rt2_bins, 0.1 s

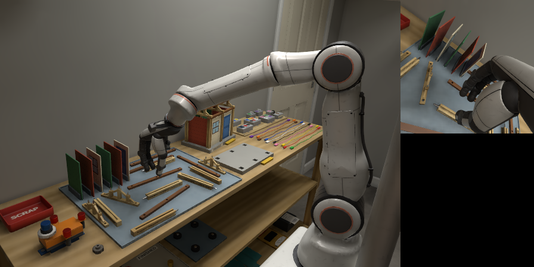R 626 139 120, 0 0 -100, 100 -4 0, 30, tips 21 41 177, 34 92 178, 9 92 178, -14 57 94, -30 56 85. Base. Camera -113 726 616, 63 -69 -36, -73 -68 4

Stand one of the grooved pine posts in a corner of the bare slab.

0 129 127 121 129 128 127 200 128 128 128 128 128 128 128 128 128 128 128 128 128 128 128 128 128 128
